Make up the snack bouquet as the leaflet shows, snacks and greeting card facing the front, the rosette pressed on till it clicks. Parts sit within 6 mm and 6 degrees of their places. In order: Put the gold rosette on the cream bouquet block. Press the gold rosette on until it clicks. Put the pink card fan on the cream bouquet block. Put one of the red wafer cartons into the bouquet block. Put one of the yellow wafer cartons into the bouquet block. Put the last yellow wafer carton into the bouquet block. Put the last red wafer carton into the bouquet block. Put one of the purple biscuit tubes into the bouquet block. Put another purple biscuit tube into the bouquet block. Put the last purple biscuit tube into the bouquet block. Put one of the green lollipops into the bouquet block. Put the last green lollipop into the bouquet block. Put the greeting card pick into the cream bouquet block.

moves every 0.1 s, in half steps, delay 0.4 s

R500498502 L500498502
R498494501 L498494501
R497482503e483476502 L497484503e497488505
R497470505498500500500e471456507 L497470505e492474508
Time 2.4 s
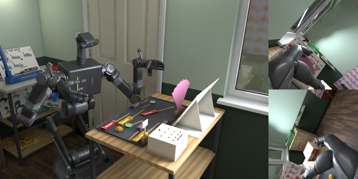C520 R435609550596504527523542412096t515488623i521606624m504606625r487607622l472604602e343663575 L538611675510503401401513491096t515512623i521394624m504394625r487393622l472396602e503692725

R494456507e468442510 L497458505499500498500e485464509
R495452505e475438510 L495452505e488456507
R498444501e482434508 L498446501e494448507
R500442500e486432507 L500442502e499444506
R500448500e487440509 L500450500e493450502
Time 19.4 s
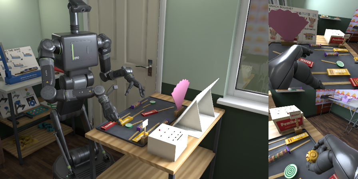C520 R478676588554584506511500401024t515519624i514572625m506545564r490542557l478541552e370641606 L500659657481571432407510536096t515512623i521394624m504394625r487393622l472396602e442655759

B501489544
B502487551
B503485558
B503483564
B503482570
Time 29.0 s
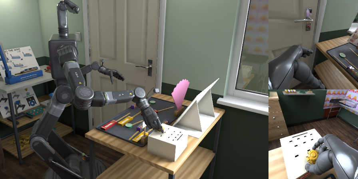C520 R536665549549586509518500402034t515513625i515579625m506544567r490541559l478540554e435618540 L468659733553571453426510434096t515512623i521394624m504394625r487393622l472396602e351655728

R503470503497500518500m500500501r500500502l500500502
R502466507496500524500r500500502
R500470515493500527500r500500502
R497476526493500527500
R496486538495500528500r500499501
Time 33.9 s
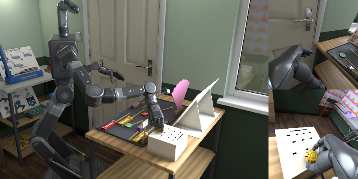C520 R535665549517599504518501402025t515517625i515572626m506544568r490540560l479540554e447617548 L468659733552571453426510434096t515512623i521394624m504394625r487393622l472396602e351655728

Rt500504499i500495499
Rt501500500i501500500m500500501r500499501l500499501
Rt500499500i500501500
Rt500498500i500501500
Rt500498500i500502500
R500498502t500497500i500502500
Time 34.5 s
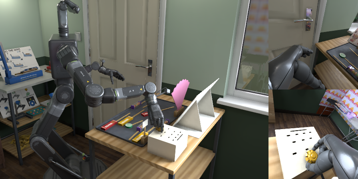C520 R535665549517599503518500402026t515517625i515572626m506544565r490541558l478541552e447617548 L468659733552571453426510434096t515512623i521394624m504394625r487393622l472396602e351655728

Rt500496500i500508500m500500503r500500502l501500502
Rt500498500i500506500m500500506l501499504
Rm500500506r500501504
Rt500501500m500500505r500500504l500500504
Rr500501503l500500502
Rr500500502l500500502
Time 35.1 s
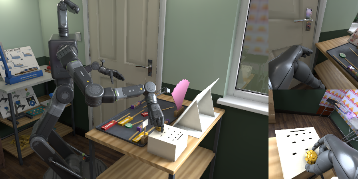C520 R535664549517598503518500402032t515513625i515577626m506544566r490540559l478540554e447617548 L468659733553571452426510434096t515512623i521394624m504394625r487393622l472396602e351655728

Ri500499500m500500501r500500502
hold
hold
R500490502
R500482502
R498466501
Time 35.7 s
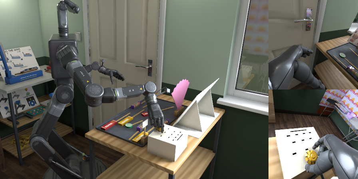C520 R535664549517599503518500402034t515513625i515580626m506544574r490540566l479539559e447617548 L468659733553571452426510434096t515512623i521394624m504394625r487393622l472396602e351655728

R498454501
R496444501
R497444503
R497454503
R500466502
hold
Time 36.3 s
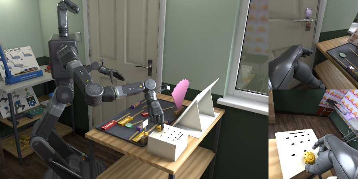C520 R535659548517598503518500402034t515513625i515580626m506544574r490540566l479539559e447615547 L468659733553571452426510434096t515512623i521394624m504394625r487393622l472396602e351655728

R500492502
R500498502
hold
hold
Rt500499500i500502500m500500501
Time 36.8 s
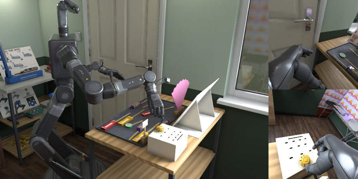C520 R534649549517598503518500402034t515513625i515580626m506544574r490540566l479539559e448612545 L468659733553571452426510434096t515512623i521394624m504394625r487393622l472396602e351655728

Rt500494501i501508501m499501512
Rt500485501i504515501m498514535
Rt500479499i506521499m499537546
Rt500482498i506515498m501557536
Ri505510497m502542516
Rt500495499i503504499m501527502
Rm500511499
Rm500507499
